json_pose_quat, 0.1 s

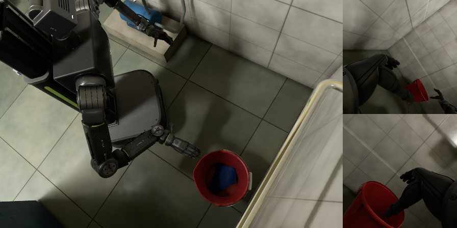R 370 -398 383, 51 -41 -75, 58 -48 66, 81, tips 13 -11 103, 18 89 104, 4 89 105, -10 90 102, -23 87 86. L 334 228 423, 2 -100 3, -98 -2 20, 81, tips 13 10 103, 18 -89 104, 3 -89 105, -11 -90 102, -24 -88 86. Camera 453 -623 1591, -12 34 -93, 96 -18 -19
{"right": {"position": [0.370, -0.398, 0.383], "rotation": [0.318, 0.845, 0.402, 0.153], "gripper": 0.081, "thumb": [0.013, -0.011, 0.103], "index": [0.018, 0.089, 0.104], "middle": [0.004, 0.089, 0.105], "ring": [-0.010, 0.090, 0.102], "little": [-0.023, 0.087, 0.086]}, "left": {"position": [0.334, 0.228, 0.423], "rotation": [0.551, 0.543, -0.435, 0.461], "gripper": 0.081, "thumb": [0.013, 0.010, 0.103], "index": [0.018, -0.089, 0.104], "middle": [0.003, -0.089, 0.105], "ring": [-0.011, -0.090, 0.102], "little": [-0.024, -0.088, 0.086]}}

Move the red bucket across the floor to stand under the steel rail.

{"done": true}
